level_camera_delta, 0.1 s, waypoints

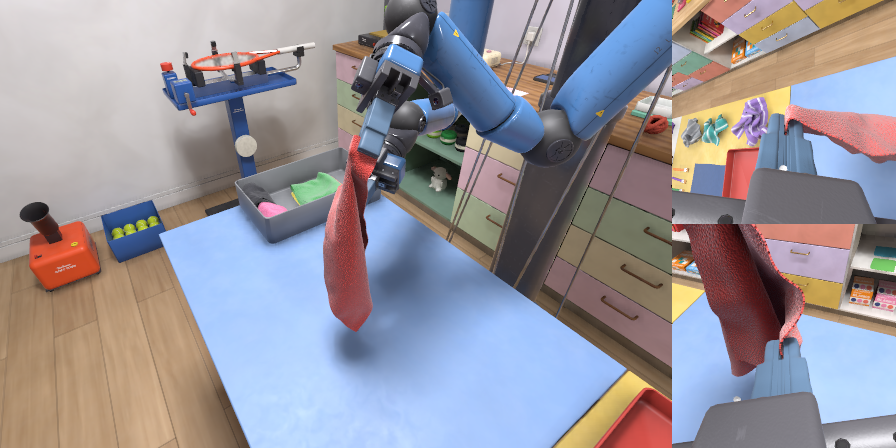R 14 369 510, -50 37 -78, -86 -11 49, 2. L 35 213 430, -31 53 -79, -30 73 62, 2. Base. Camera 607, -2 62 79, 100 3 0

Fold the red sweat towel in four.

R497499506506497504498 L504503500499506497498 B500500500
